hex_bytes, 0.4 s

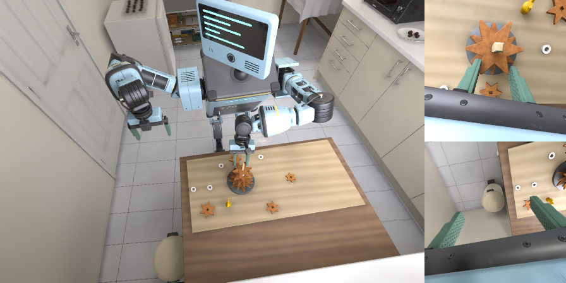R -259 617 474, 0 100 0, 99 0 14, 110. L 96 852 469, -1 94 -34, -100 1 4, 46. Base. Camera 1769, -4 82 57, 100 5 0

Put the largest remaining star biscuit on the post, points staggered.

8008008008008008000007967FE926800800800A26800800800
